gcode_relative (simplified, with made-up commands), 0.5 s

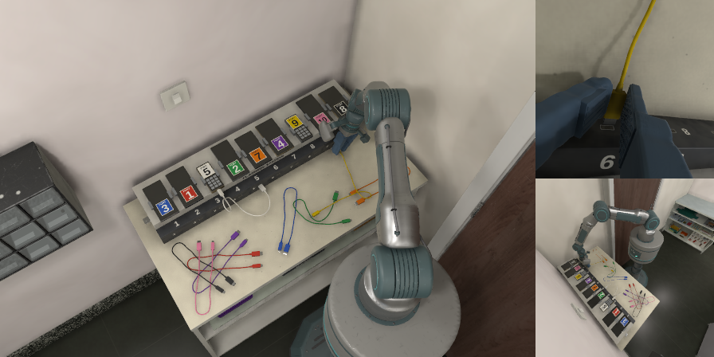R 578 -277 838, 3 29 -96, 1 96 29, 14. Base. Camera -120 429 2403, 42 -24 -88, -55 -84 -3

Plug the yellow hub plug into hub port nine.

G91 G1 X4.2 Y-0.7 Z-0.2 A1.8 B0.0 C-0.4 S4.6
